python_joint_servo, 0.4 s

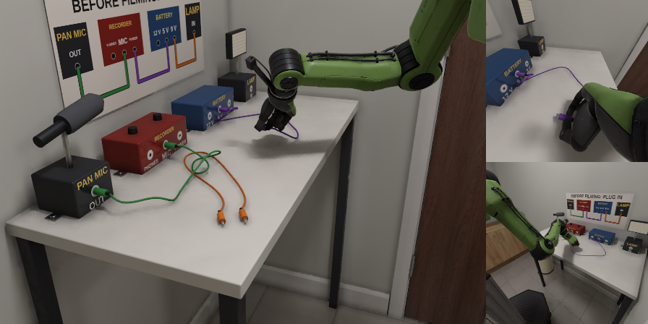R joints -8 37 107 -98 141, 390 -462 32, 47 -13 -88, -55 -82 -17, 0, tips 18 37 106, 18 59 108, 7 45 63, -10 43 56. Torso joints 788. Base. Camera 451 581 419, -1 -91 -41, -100 2 -2
arm.servo_j([-0.134, 0.650, 1.864, -1.716, 2.456])
arm.gripper.move(0.000)
arm.move_thumb(0.018, 0.037, 0.106)
arm.move_index(0.018, 0.059, 0.108)
arm.move_middle(0.007, 0.045, 0.063)
arm.move_ring(-0.010, 0.043, 0.056)
torso.move(0.788)
base.move(0.000, 0.000, 0.000)

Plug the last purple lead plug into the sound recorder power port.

arm.servo_j([-0.112, 0.637, 1.840, -1.713, 2.438])
arm.move_thumb(0.018, 0.040, 0.105)
arm.move_index(0.019, 0.055, 0.106)
arm.move_ring(-0.010, 0.043, 0.057)
base.move(0.019, 0.000, 0.022)
